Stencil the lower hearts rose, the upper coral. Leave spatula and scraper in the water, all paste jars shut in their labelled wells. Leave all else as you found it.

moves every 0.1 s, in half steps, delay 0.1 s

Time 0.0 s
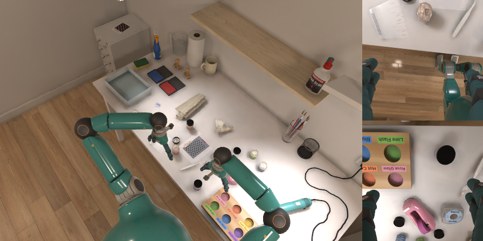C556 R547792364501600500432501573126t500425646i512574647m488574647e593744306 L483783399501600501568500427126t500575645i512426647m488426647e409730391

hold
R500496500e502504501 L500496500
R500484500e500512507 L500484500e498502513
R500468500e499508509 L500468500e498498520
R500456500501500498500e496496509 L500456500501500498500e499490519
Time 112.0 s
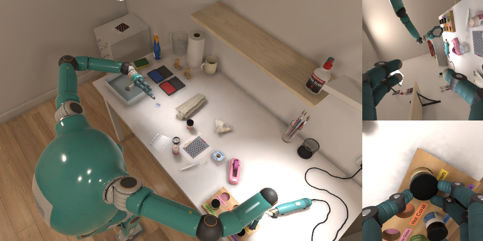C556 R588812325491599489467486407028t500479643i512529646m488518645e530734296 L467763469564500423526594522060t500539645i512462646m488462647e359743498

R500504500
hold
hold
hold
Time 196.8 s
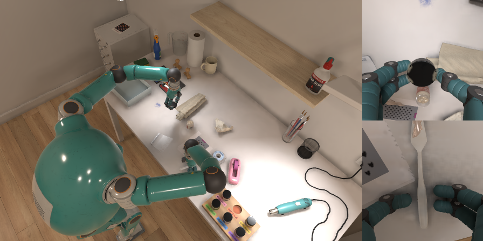C556 R519828395500600500533500406028t500477630i512522630m488522630e536726336 L497796479500600500564500576032t500525645i512476646m488476646e424749488

hold
R500502500
R500504500
hold
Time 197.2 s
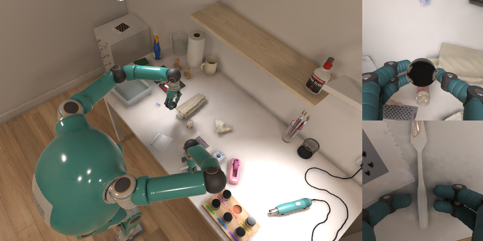C556 R519828395500600500533500406028t500477629i512522630m488522630e536726336 L497796479500600500564500576032t500525645i512476646m488476646e424749488

R500504500
hold
Ri500500501m500500501
Rt500504501i500496501m500496501
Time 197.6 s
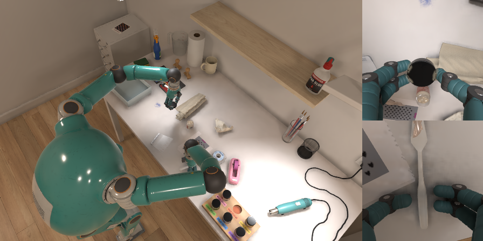C556 R519828395500600500533500406028t500477629i512522630m488522630e536726336 L497796479500600500564500576032t500525645i512476646m488476646e424749488

Rt500505500
Ri500495500m500495500
Rt500503500i500495500m500495500
Rt500502500i500495500m500495500
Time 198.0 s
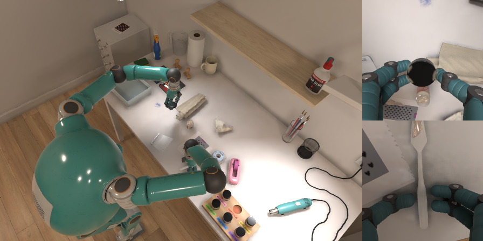C556 R519828395500600500533500406020t500481629i512518630m488518630e536726336 L497796479500600500565500576032t500525645i512476646m488476646e424749488

Rt500502500i500495500m500495500
R500504500t500503500i500495500m500495500
Rt500503500i500495500m500496500
Rt500504501i500496501m500496501
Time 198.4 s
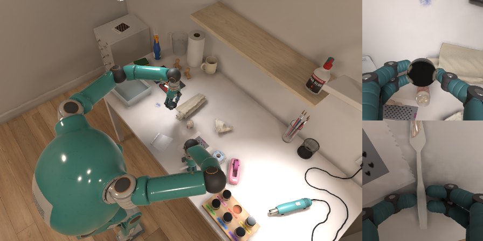C556 R519828395500600500533500406011t500484629i512512630m488512630e536726336 L497796479500600500565500576032t500525645i512476646m488476646e424749488

Rt500499500i500501500m500500501
Rt500501499i500499499m500499499
Rt500503498i500498498m500498498
Rt500504497i500497498m500497498
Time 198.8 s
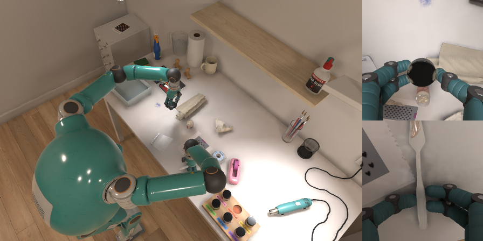C556 R519828395500600500533500406010t500484629i512511630m488511630e536726336 L497796479500600500565500576032t500525645i512476646m488476646e424749488

Rt500504498i500497499
Rt500504498i500496499m500496499
Rt500504499
hold
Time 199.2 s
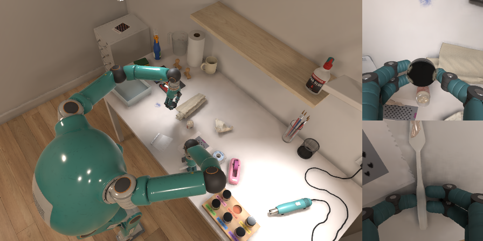C556 R519829395500600500533500406009t500485628i512511630m488511629e536726336 L497796479500600500565500576032t500525645i512476646m488476646e424749488

hold
R500484500t500507497i500494498m500494498
R500464500t500511494i500490496m500491496
R499448502i500490495m500491495
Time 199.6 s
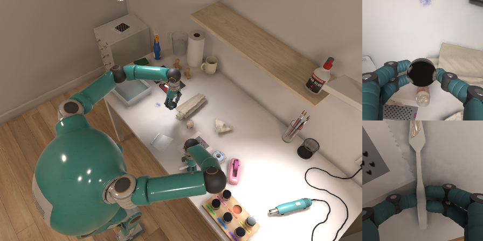C556 R519826395500600500533500406008t500486629i512510630m488510630e536726335 L497796479500600500564500576032t500525645i512476646m488476646e424749488

R499436504502502504500t500512494i500490495m500490495e491466482
R503418524508512517500
R506406548513524533500
R507410568521536551500
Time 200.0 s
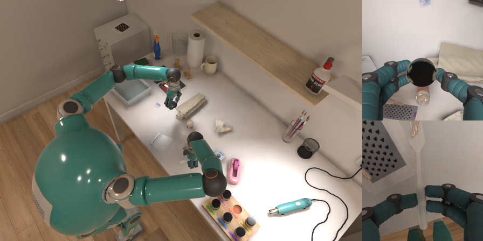C556 R519810398492600504527506404007t500486629i512510630m488510630e534719330 L497796479500600500565500576032t500525645i512476646m488476646e424748488

R508412583526544561500
R507418592528548568500
R506426594530550569500
R506444594530550569500
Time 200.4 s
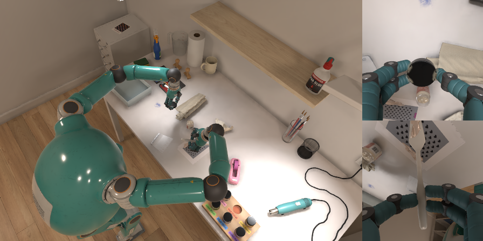C556 R520791418454583531486528405007t500486629i512510630m488510630e535722327 L497796479500600500565500576032t500525645i512476646m488476646e424749488

R505462595530550569500
R503478599532552570500
R501488598532552570500e506588512
R500492595530552569500
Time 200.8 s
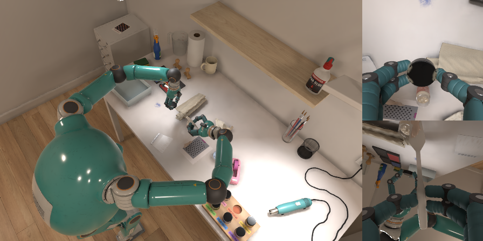C556 R520782440439543567438527426007t500486629i512510630m488510630e537737329 L497796479500600500564500576032t500525645i512476646m488476646e424749488

R499494589528548565500
R497494571523538552500
R496500548516528537500
R495500525508516520500i500489494m500489494
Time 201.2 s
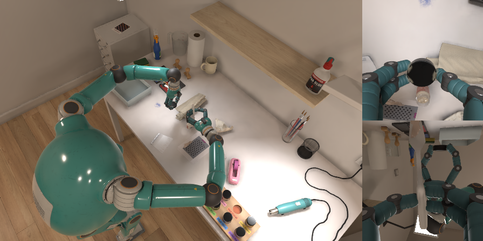C556 R521779457454505589412504454007t500486629i512510630m488510630e536757333 L497796479500600500564500576032t500525645i512476646m488476646e424749488

hold
hold
hold
hold
